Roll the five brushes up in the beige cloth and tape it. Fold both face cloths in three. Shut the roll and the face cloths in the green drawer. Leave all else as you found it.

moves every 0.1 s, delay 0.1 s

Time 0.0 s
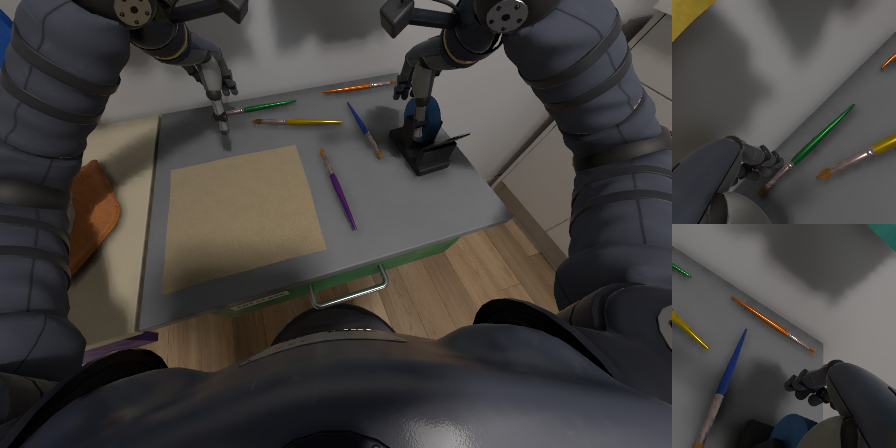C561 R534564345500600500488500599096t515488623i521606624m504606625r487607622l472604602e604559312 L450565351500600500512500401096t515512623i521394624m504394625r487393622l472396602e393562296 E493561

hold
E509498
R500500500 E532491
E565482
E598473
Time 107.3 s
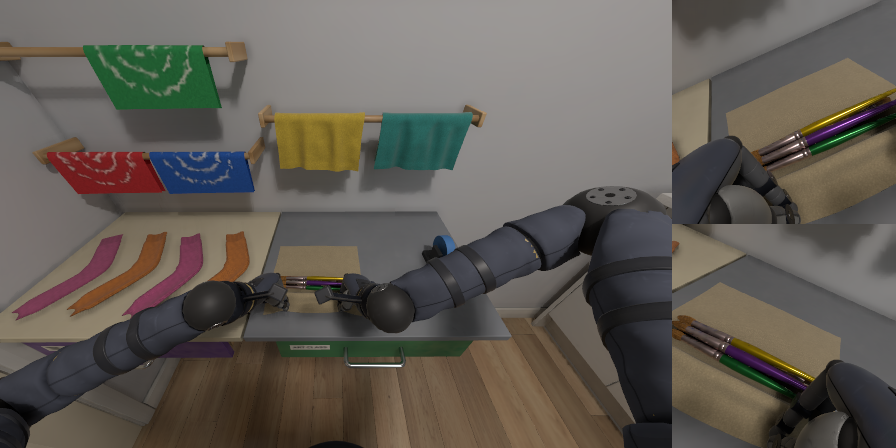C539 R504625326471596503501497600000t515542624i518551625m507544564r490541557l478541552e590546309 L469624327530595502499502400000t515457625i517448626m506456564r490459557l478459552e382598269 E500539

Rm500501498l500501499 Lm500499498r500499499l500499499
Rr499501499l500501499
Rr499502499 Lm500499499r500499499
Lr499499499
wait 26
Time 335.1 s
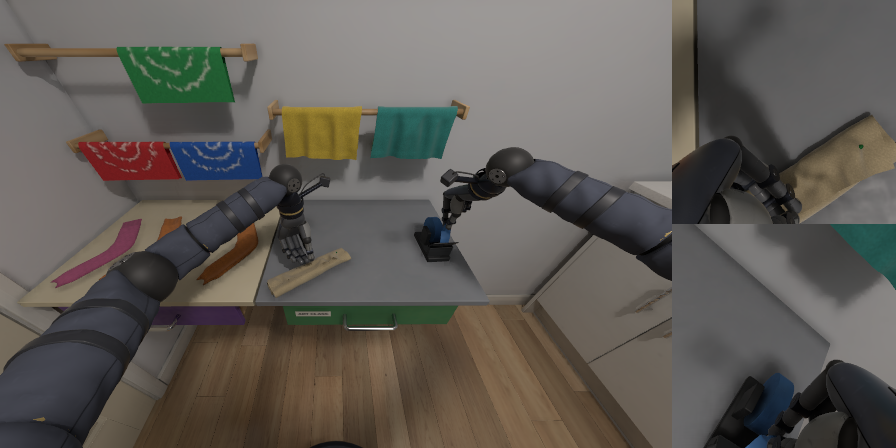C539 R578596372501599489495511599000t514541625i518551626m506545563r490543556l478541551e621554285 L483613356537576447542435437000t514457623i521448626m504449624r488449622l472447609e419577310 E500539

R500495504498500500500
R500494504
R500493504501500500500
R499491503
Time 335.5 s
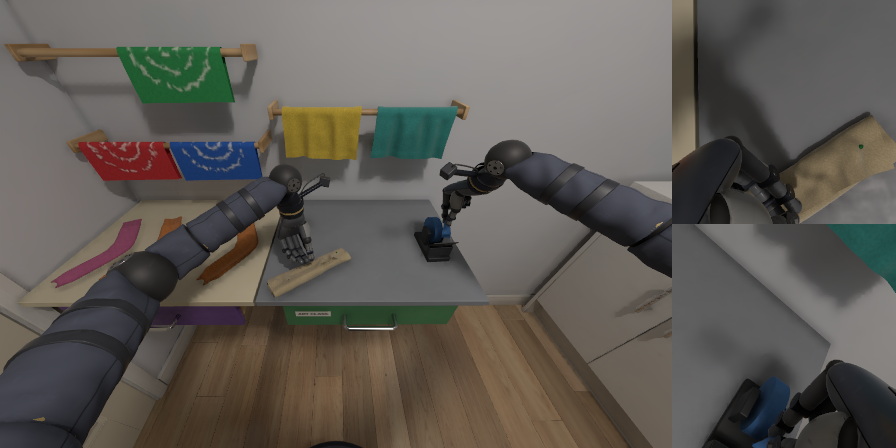C539 R578595373500599487495513599000t514541625i518551626m506545563r490543556l478541551e620553286 L483613356537576447542435437000t514457623i521448626m504449624r488449622l472447609e419577310 E500539

R499491503502500500500
R499491503502500500500
R500493502502500500500
R500495502
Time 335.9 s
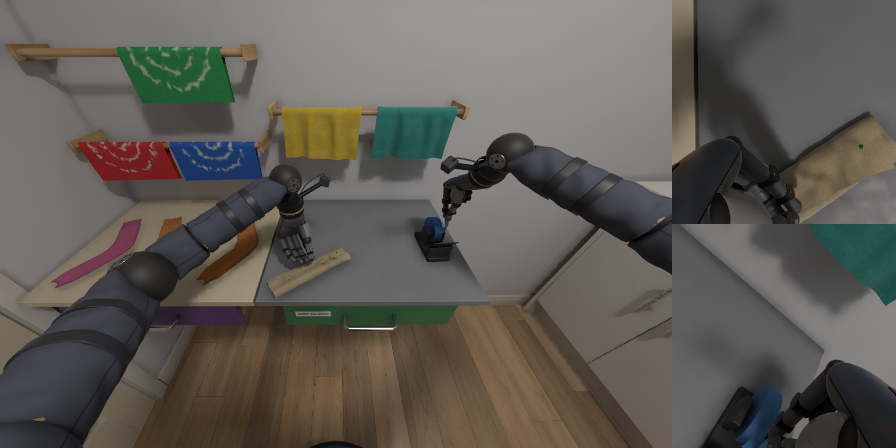C539 R578590375500599490495510599000t514541625i518551626m506545563r490543556l478541551e620552287 L483613356537576447542435437000t514457623i521448626m504449624r488449622l472447609e419577310 E500539

R500496501501500500500
Li500502499
hold
hold
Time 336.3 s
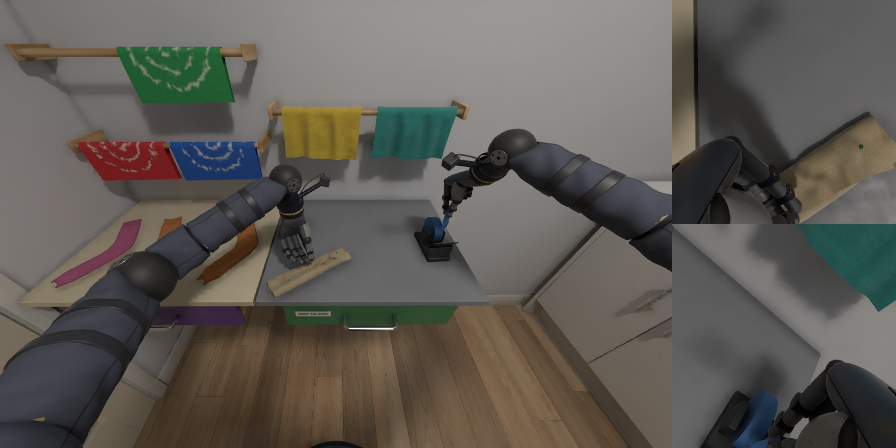C539 R578589375500600491495509599000t514541625i518551626m506545563r490543556l478541551e620552287 L483613356537576447542435437000t514457623i521448626m504449624r488449622l472447609e419577310 E500539

hold
R498498499502500500500
R494496497505499500500
R489494494508498501500
R484492492511497502500 Li500503500
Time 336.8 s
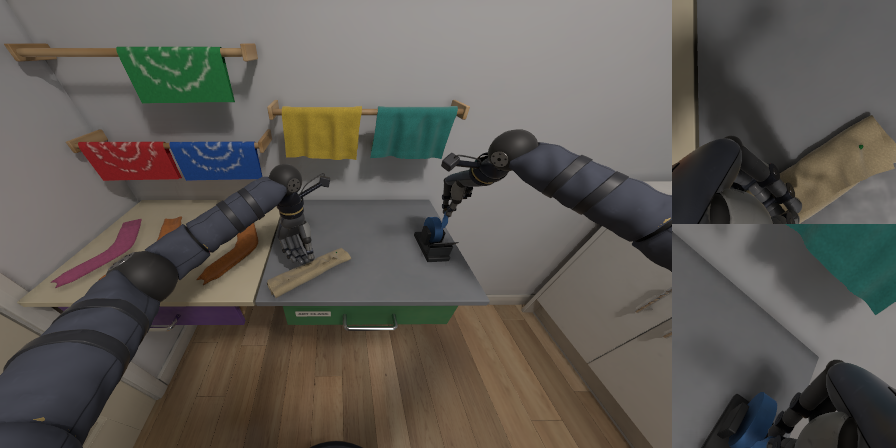C539 R576588375500600496494504600000t514541625i518551626m506545563r490543556l478541551e621552285 L483613356537576446542435437000t515457623i522448625m504449624r488449622l472447609e419577310 E500539

R481492491513497502500
R477494489513497503500 L499499500e498497501
R474498487513498505500e508503488 L498499500e496492502
R473502486512498506500 L497498501499501500500i499503499e497493501
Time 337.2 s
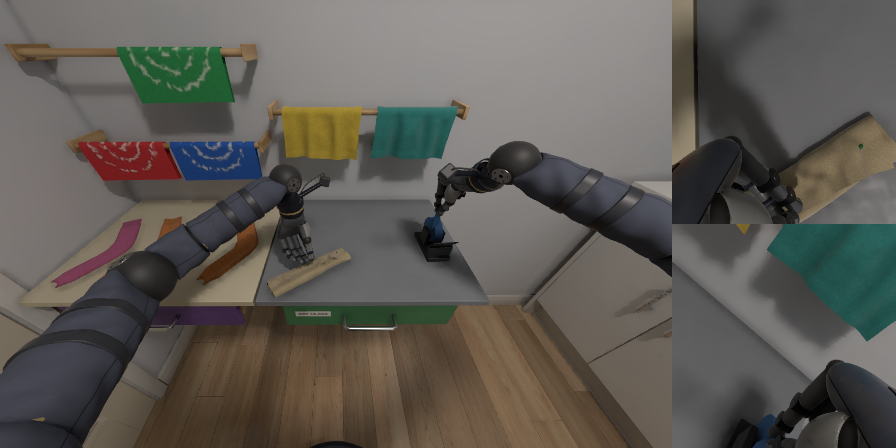C539 R567585371496599515490484598000t514540625i518551626m506545563r490543556l478541551e625554280 L483613356537576446542435437000t515457623i522448626m504449624r488449622l472447609e418575311 E500539

R472505485512498505500 L497497501e498495500
R471507486511498505500 L497498500t501497500
R470507486511498506500 L497498501500501500500
R470507485511498506500 L497497501
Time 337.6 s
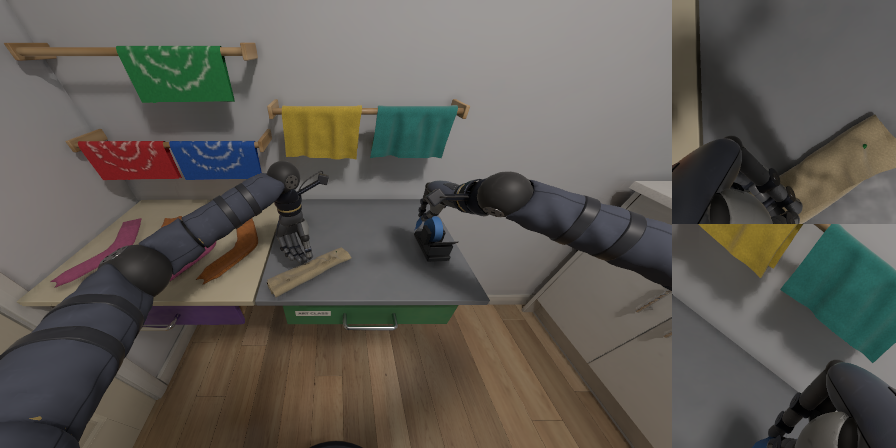C539 R554587366488594532489467594000t514540625i518551626m506545563r490543556l478541551e626558277 L481612356537575445542434437000t514458624i521448626m504449624r488449622l472447609e417574311 E500539

R471507484511498506500 L497497501
R471507485511498506500 L496497500499501500500
R471508486511498506500 L496498501
R470508486511498506500 L497498501
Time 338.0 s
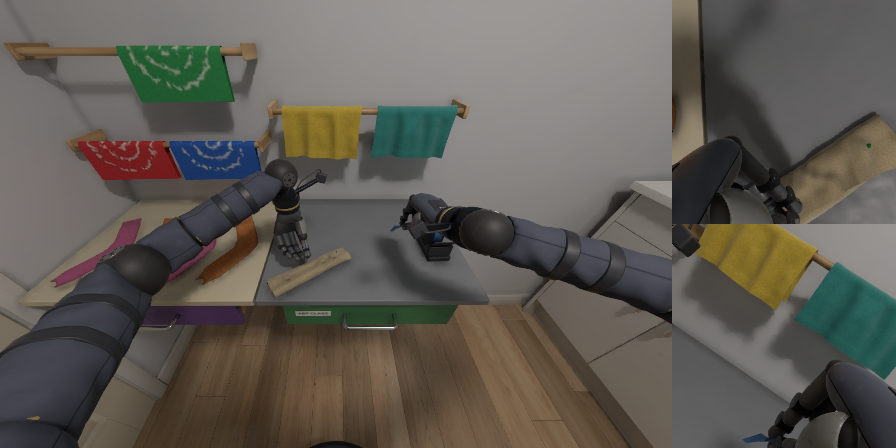C539 R541589360479586547490450586000t513541625i518551626m506545563r490543556l478541551e625565278 L480610357536575444541434437000t514457624i522448626m504448624r488449622l472447609e417573311 E500539

R470508486510499506500 L497498501
R471509487509499506500e488522510 L498498501500501500500
R471511489507499505500e486521512 L498499501
R471513490505499504500e482521514
